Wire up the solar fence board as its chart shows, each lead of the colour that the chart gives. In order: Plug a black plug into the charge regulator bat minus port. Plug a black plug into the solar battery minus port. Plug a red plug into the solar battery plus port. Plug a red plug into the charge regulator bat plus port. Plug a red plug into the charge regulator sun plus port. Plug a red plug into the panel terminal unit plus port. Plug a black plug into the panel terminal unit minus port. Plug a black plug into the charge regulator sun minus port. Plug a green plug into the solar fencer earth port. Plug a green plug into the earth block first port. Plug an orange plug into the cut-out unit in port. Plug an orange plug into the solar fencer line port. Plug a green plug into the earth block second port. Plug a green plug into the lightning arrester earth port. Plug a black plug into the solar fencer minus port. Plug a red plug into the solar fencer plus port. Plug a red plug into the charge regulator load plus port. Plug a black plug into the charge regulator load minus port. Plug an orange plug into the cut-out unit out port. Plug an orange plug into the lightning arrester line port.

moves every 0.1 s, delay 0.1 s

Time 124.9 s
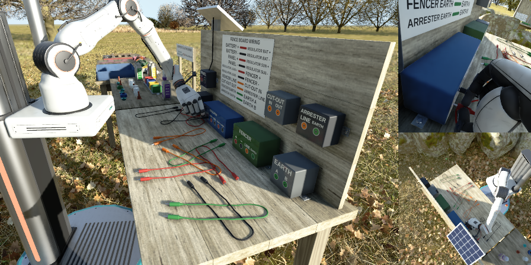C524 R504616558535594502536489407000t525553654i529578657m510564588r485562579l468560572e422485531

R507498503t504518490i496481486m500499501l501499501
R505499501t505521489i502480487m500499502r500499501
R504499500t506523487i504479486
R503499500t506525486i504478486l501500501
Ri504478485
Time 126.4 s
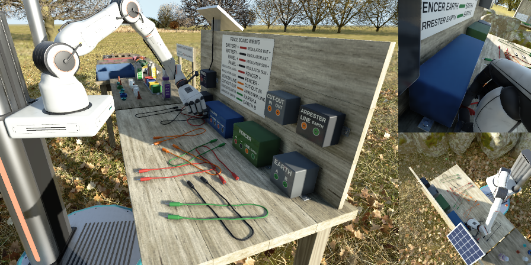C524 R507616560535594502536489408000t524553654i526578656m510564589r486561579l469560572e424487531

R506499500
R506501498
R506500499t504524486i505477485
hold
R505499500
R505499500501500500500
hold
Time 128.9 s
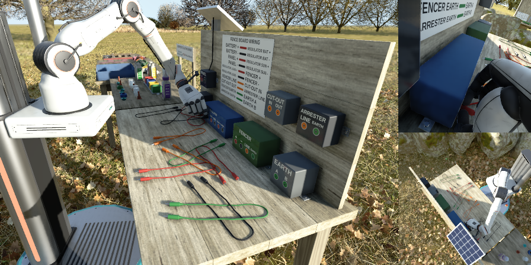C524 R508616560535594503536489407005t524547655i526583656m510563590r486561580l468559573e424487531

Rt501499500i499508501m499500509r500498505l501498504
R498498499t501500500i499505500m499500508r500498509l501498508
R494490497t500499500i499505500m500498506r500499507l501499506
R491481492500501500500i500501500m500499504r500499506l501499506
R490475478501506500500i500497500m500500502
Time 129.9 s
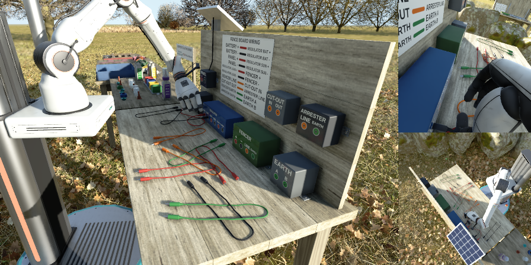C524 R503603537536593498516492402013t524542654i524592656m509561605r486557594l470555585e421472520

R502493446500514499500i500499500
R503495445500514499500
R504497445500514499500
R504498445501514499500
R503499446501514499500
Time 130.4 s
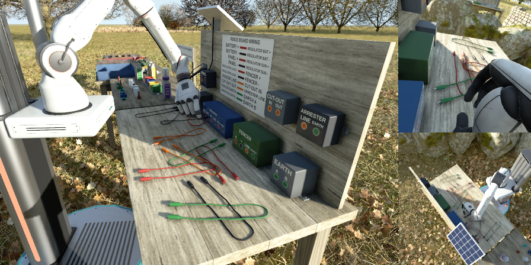C524 R505600508537593491491494401012t524543654i524591657m509561605r486557594l470555585e425466508

R504499445500514499500
R504500446500513499500
R504502446500513499500
R505503446500514498500
R505504447500514498500
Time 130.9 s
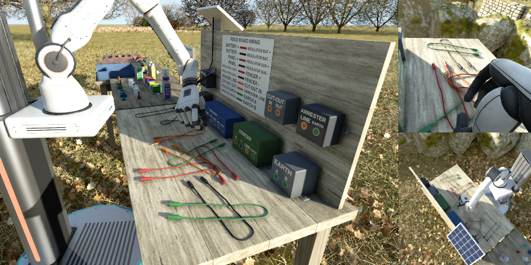C524 R507601477535592484466497406012t524543654i524591657m509561605r486557594l470555585e430464495

R505505448500513499500
R505506448499513499500
R505507447499514498500
R505509448500513498500
R506511449500513498500
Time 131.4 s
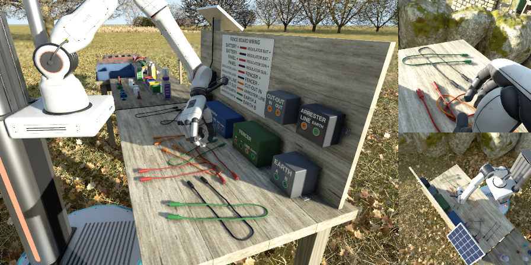C524 R509605448532592476443499418012t524543654i524591657m509561605r486557594l470555585e438468483

R506514451499513498500
R505514461499511498500
R503512475499507499500
R501507488499503499500
hold
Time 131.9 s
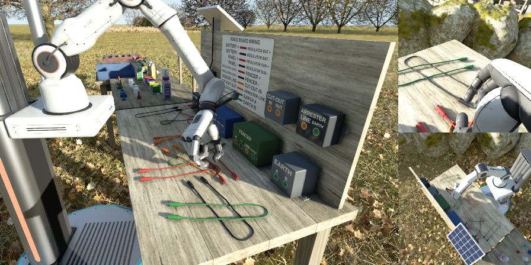C524 R512612427529591470429500430012t524543654i524591657m509561605r486557594l470555585e447476472

hold
R500499501500500500500
R500499500
hold
R500500499
R508504493
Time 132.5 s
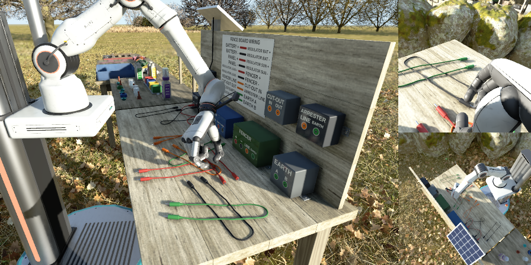C524 R512612427529591470429500430012t524543654i524591657m509561605r486557594l470555585e447476472

R517509486
R522515481
R521519481
R513519488
R504515496
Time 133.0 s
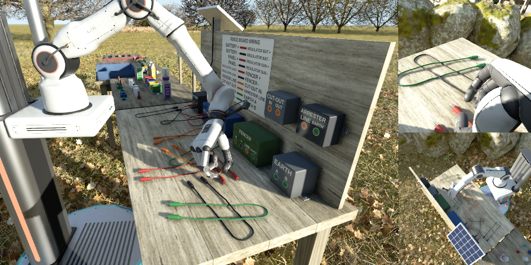C524 R521619420529591470429499430012t524543654i524591657m509561605r486557594l470555585e453486468

R500509500
R499506501
hold
hold
hold
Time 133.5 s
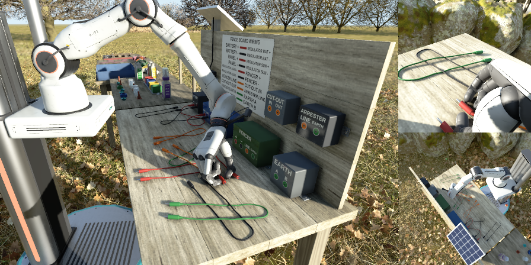C524 R522624419530591470429500430012t524543654i525591656m509561605r486557594l470555585e455490467

Ri500499500
Rt500502500i500497500
Rt500504500i500495500
hold
Rt500504500i501495500
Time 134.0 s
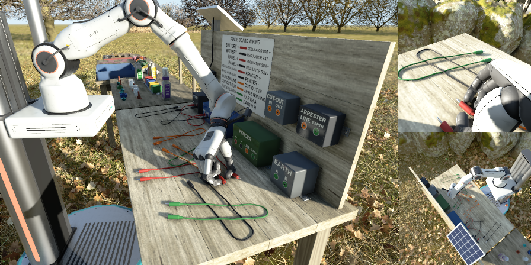C524 R522624419530591470429500430010t524544654i525589656m509561605r486557594l470555585e455490467

Ri500495500
Rt500502500i500495500
Rt500503500i500495500
Rt500503500i501495500
Rt500504500i501495500
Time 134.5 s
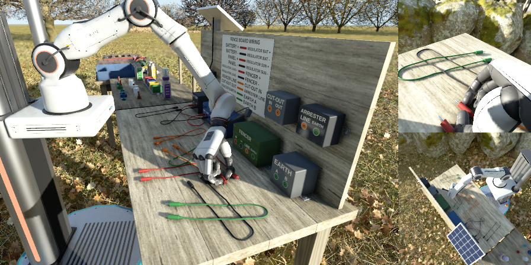C524 R522624419530591470429500430003t524548654i525583657m509561605r486557594l470555585e455490467

Rt500499500i500499500
Rt500501499i500498498m500500499r500500499l501500499
Rt500503498i500496497m500500496r500500496l501501496
Rt501505498m500500495
Rm500500495r500500496l501501496
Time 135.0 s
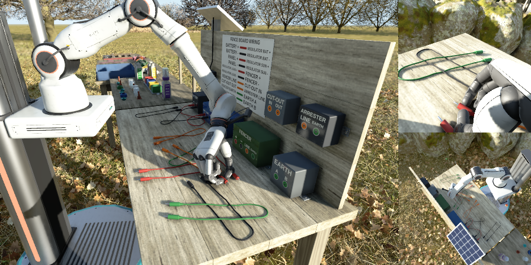C524 R522624419529591470429500430000t525549654i526579656m509561604r486557592l470555583e455490467

Rt501505499i501496499m500500495r500500496l501501496
Rt500503500i500498500m500500496r500500496
Rt500501500i500499500m500500496r500501496l500501497
Rt500503499i500497499m500501496r500501497l500501497
R499498498t501508497i502493496m500501498r499502498l500501498
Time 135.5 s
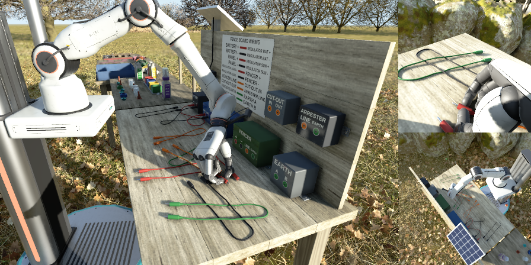C524 R522624419529591470429500430000t525551654i526579656m509562596r486557586l470557577e455490467

R500495496500499500500t502515493i503486492m500501499r499502498
R502491494t502518491i503484490m500501498r499502498l500501499
R503488491500498500500t502513494i502487493m500501496r500501496l500501497
R505488485500497500500t501509496i499491495
R508489477500497499500m500501497r500501497
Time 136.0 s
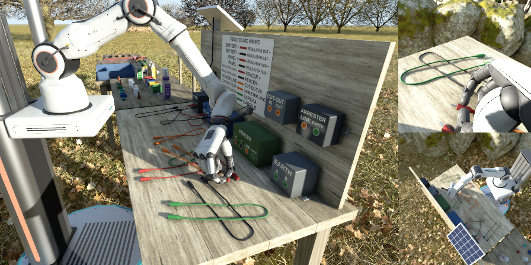C524 R523621416530591471430500428000t525552654i531578656m509563592r486560582l469559574e454488466

R513491467500496499500t502509496
R517494460500495500500t503511495i502490495
R518497454500494500500
R519498451499493499500t503513493i503488493
R519498451499493499500t503516492i503485491
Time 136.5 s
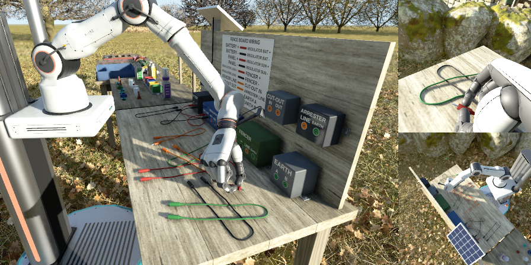C524 R531617398532591474436500423000t524552654i526578656m509564589r486560580l469559572e454489456

R519496451499494499500t503518490i503483489
R518496451500494499500t504521489i503481488
R518496452499493499500t504523487i504479486
R515497460499495499500
R511498472499496499500t505525487i505477486
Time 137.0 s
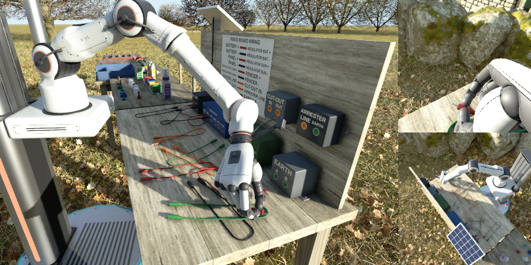C524 R541616371535591478446500416000t524552654i527578656m509564589r486560579l469559572e454497443

R506498486t504524487
R501498496
Rt505523487i505478486r500501499
Rt504519490i504482489m500500499r499502498l500501499
Rt503515493i503486492m500501497l500501498
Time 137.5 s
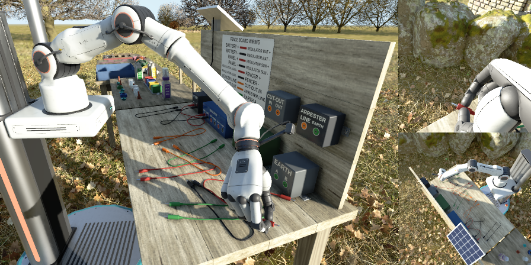C524 R544616363536591479449500414000t524553654i526577657m509564589r486561579l469559572e454500439

Rt503511495i502490495m500501498
Ri502490494m500499500
R499499502m500499502l501499501
Rr500500501
hold
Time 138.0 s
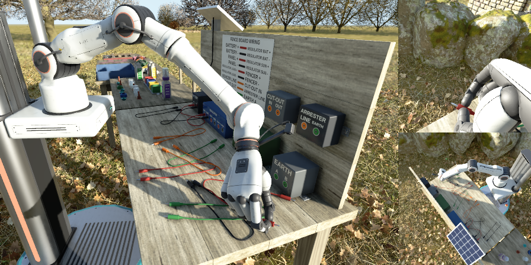C524 R544616363536591478449500414000t525552654i526578657m509564587r485562578l468560571e454500439

hold
R499496500500500499500
R498493501
R496489501499500498500
R495486502499500498500
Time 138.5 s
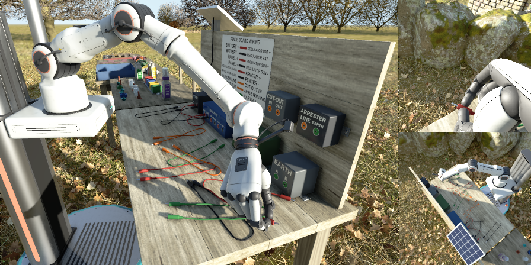C524 R544614363537590478449500414000t525552655i526578657m509564588r485562579l469559572e454499439

R493481503498500497500
R492476503497500496500
R490468504497500495500
R487460505497500493500t502513493i502488493
R485455507496500492500
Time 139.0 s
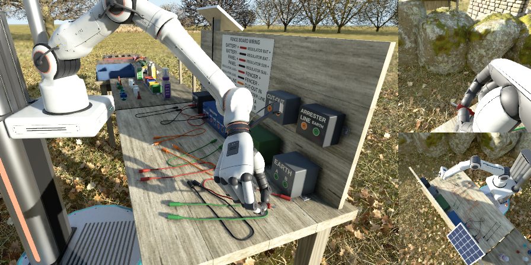C524 R540601364545586474450500414000t525552655i526578657m509564588r485562579l469559572e449487441

R482453510495500492500t503515492i503486492
R481455515496500493500t503518490i503484490m500500501
R479456519496501493500t504520489i504481489
R479457521496501493500t504523487i502479486
R478458522496500493500t505525486i500477484
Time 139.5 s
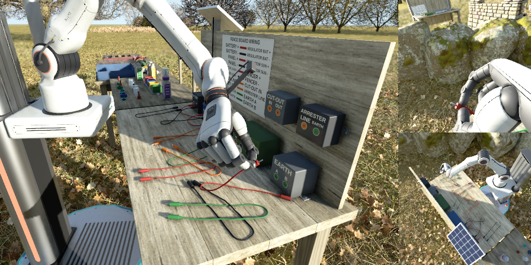C524 R531576372557575467449500414000t524552654i529578657m509564589r485562579l469559572e435466449

R478459522496500493500
R477459523496500493500
R476464526496500494500i505478485
R474469531497500495500
R472476535497501496500
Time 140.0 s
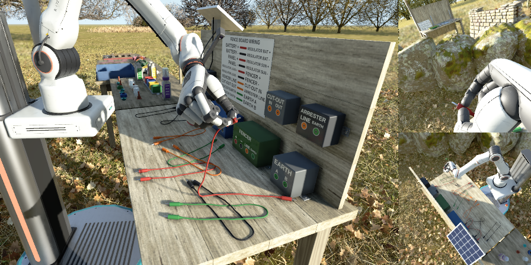C524 R519554385566564462450500414000t525553655i526577657m509564589r485562579l469559572e416450458

R471481538498501496500
R471484539499500497500
R470484540499500498500
R470485540499500498500
R471486540
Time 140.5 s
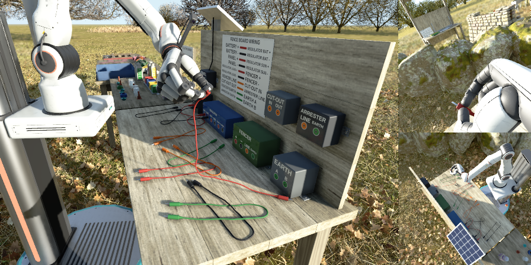C524 R504543406570559459449500414000t525553655i526577657m509564589r485562579l469559572e397443467

R471487540500500500500
R471489540
R470494541
R470498541
R471500541
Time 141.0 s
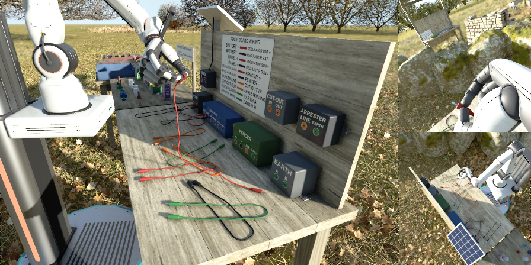C524 R487538429571557458449500414000t525553655i526577657m509564589r485562579l469559572e379440469

R471501542
R471501542
R471501542
R471501541500500500500
R473501540
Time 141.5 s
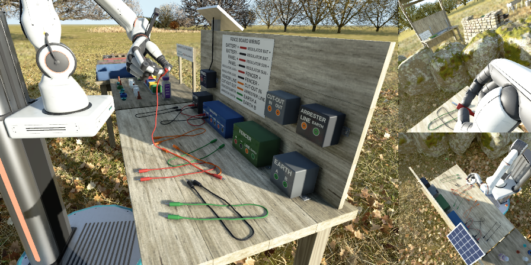C524 R471538452571557458449500414000t525553655i526577657m509564589r485562579l469559572e372440467

R478501533
R484501524
R492500512
hold
hold
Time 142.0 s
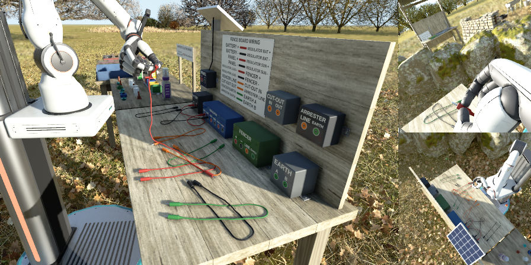C524 R462538465571557458449500414000t525553655i526577657m509564589r485562579l469559572e374440467

Rt504521488i504481488m500500499
R500500500t504517490i503485491m500501497r500501498l500501499
Rt503513493i502489494
R500501499t503512494i502490495m500500499r500500499
Rm500499501l501500501
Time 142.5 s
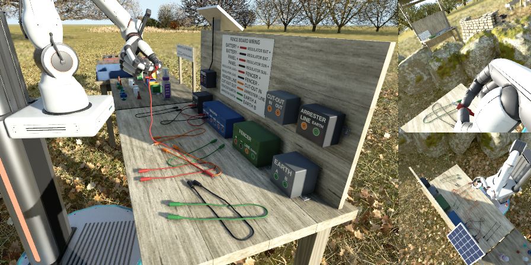C524 R462538465571557458449500414000t525552655i526577657m509565586r486562578l468560571e374440467

hold
R500500499
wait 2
R502499498501499501500m500500501r500500501l501499501
R504499496501499502500
R507500493502498503500
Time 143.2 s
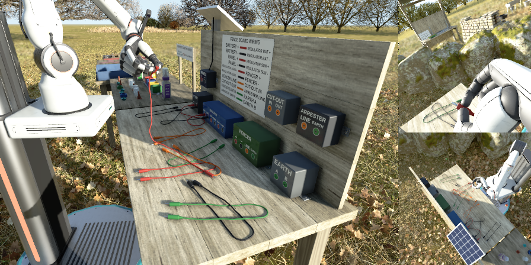C524 R463538465571558459450500413000t525552655i526577657m509564588r486562578l468560571e373440467

R509500491502497504500
R511499488502496505500t503513493i502489494
R515499486503494507500t504516491i503487492
R519499482504493509500t504518490i503484491
R521499479505493509500t504521488i503482489
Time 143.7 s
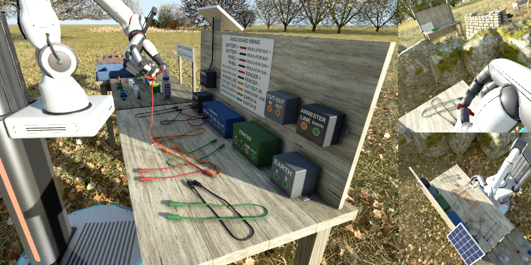C524 R469539460567566466456499410000t525552655i527577657m509564588r486562579l469559572e369440464

R522499478505492510500t504523487i502479486
R523498479504492511500t505525485i502477484
R523498479503492511500i504477485
R523499479503492510500
R524499477502492511500
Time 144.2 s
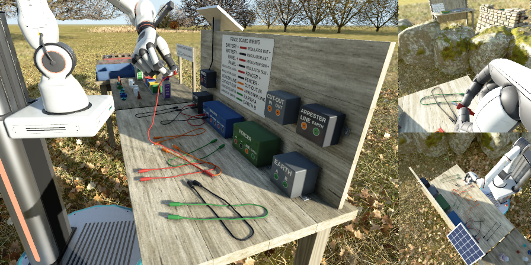C524 R480540450556581482469500405000t525553654i526577657m509564588r486562579l469559572e365441465

R524499478502492511500
R520499482502494508500
R514499487501496505500
R506499493500498503500
hold
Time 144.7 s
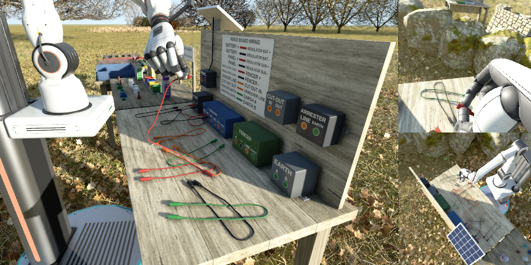C524 R491540440542590493481501402000t525553655i526577657m509564588r486562579l469559572e372440468

Rt505523486i505479486
R500500500499500499500t504519489i504483489m500501499r499500498l500501499
Rt503515492i503487493m500501498r499501497l500501498
Rt503512494i502490495r500501498l500501499
Rm500499500l501500500
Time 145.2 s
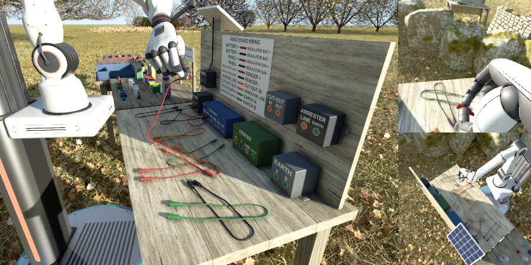C524 R491540439542591492482500402000t525553655i526577657m509565587r485562578l468560571e373440469

Ri501490494m500499501r500500501l501499501
hold
hold
hold
hold
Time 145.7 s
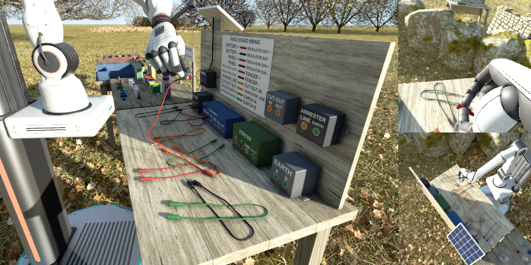C524 R491540439542591492482500402000t526552655i526577657m509564588r486562578l468560571e373440469

hold
hold
hold
hold
hold
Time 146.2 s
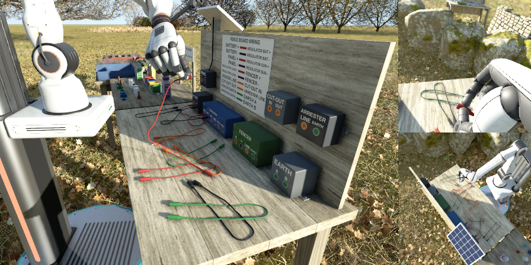C524 R491540439542591492482500402000t526552655i526577657m509564588r486562578l468560571e373440469

hold
R501501499
R503503497
R507505495
R510506493
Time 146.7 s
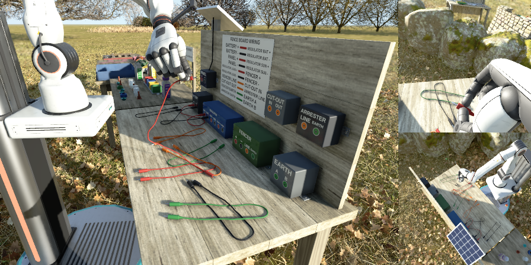C524 R492541438542591492482500402000t526552655i526577657m509564588r486562578l468560571e374440469

R513510490
R517514486t502513493i502489494m500500501r500499501l501500501
R523518483t503516491i503487492
R528521480t503518490i503484491
R532524477t504521488i504482489
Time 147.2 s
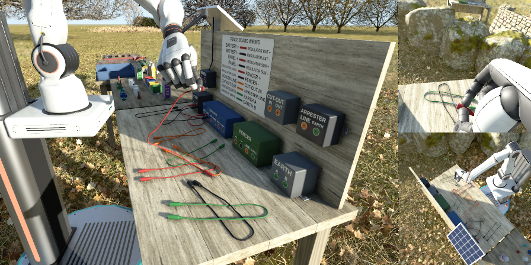C524 R502549431541591492482500402000t526552655i527577657m509564588r486561579l469560572e386441469

R533525476t504523487i502479487
R532525476500500499500t504525485i501477484
R532525476i505478485
R532525476
R530524477
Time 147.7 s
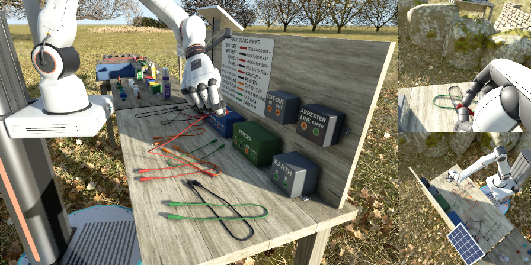C524 R521564418541591493482501402000t526553655i526577657m509564589r486561580l469560572e409447466

R524519481
R517513487
R508505493
hold
R499498501t504523486i505479487r500501499
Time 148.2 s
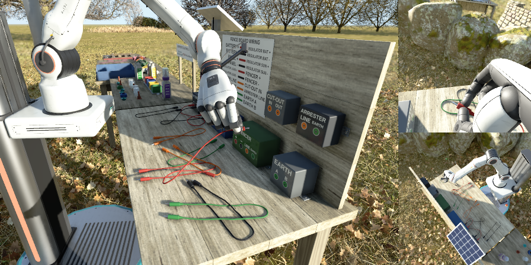C524 R531572410541591493482500402000t526553655i526577657m509564589r486561580l469560572e423454462

Rt503519489i503483490m500501499r500501498l500501499
Rt503515492i503487493m500501497r499501497l500501498
Rt502512494i501490495m500501498r499501498
Ri499489494m500499500r499500500l501500500
R498498500m500499502r500500501l501499501
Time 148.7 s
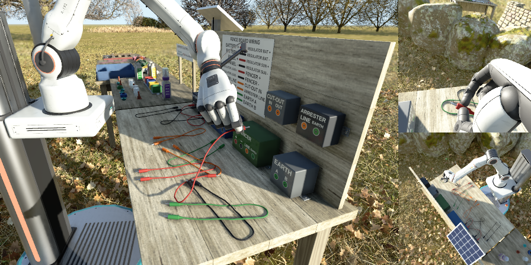C524 R531572410542591492482500402000t525553655i527578657m509565586r485562577l468561570e423454462

hold
hold
hold
hold
hold
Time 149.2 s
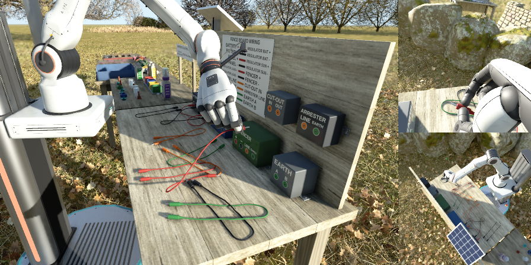C524 R530571410542591492482500402000t525553655i528578657m509564588r485562578l468560571e423454462

R499497501
R498493501
R498489502
R497486502
R498480503500500499500
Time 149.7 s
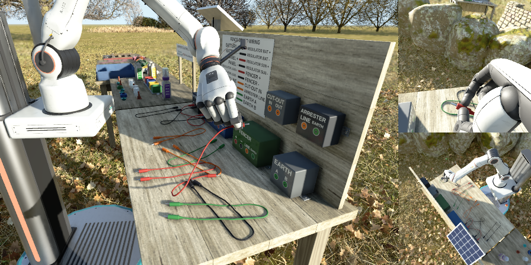C524 R530568411542591492482500402000t525553655i528578657m509564588r485562578l468560571e421453462

R497473504
R496465506500500498500
R496459507499500498500t503513493i501488493m500500501r500500501l501500501
R495453508499500498500
R495450509500500498500t503515492i501486492
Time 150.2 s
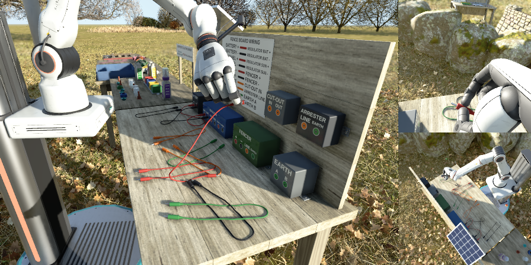C524 R529550414545589491482500402000t526553655i527578657m509564589r486562579l468560572e412448464

R495449509500500498500t504518490i503484490
R495450508t504520489i504482489
R496450508500500498500t504523487i505480487
R497449508t504525485i505478485
R497449508500500498500
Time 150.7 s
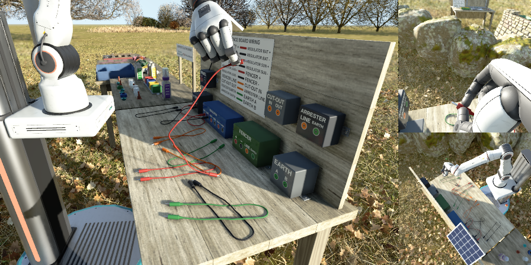C524 R527523419548587491482500402000t526553655i526577657m509564589r486562580l469560572e399443467

R497450507500500498500
R497449507499500498500
R497450507499500498500
R497450508500500498500
R497451507500500498500
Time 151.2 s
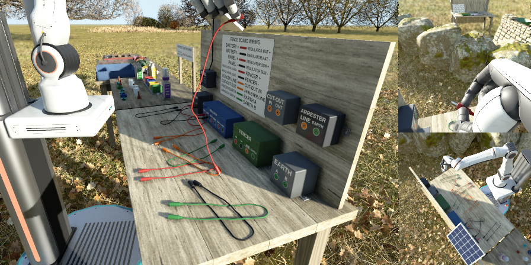C524 R526495423551585490481500402000t526553655i526577657m509564589r486562580l469560572e391441468

R497461505500500498500
R498472504
R499486502
Rt503523486i504479487r500500499
Rt503521488i504481489m500500499
